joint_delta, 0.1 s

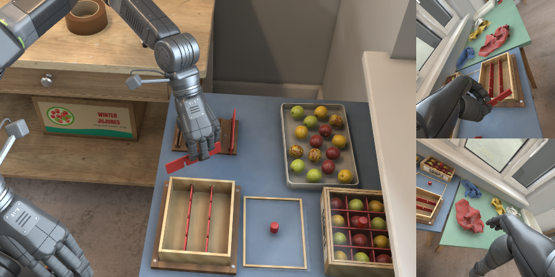R joints 126 32 -82 122 -97 100 -87, 429 -75 267, 0 0 -100, 100 -9 0, 96, tips 15 -12 123, 21 106 124, 4 106 125, -13 107 122, -28 104 102. L joints -40 108 45 108 110 -45 -22, 496 318 108, 2 2 -100, -70 72 0, 0, tips 15 -40 124, 21 -55 123, 4 -54 121, -10 -40 66, -21 -39 60. Torso joints 165. Camera 801 -382 1034, -24 61 -76, 93 36 0

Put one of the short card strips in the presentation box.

L453548533454590495370500t501494498i500503499m500502500r500500500l500500500
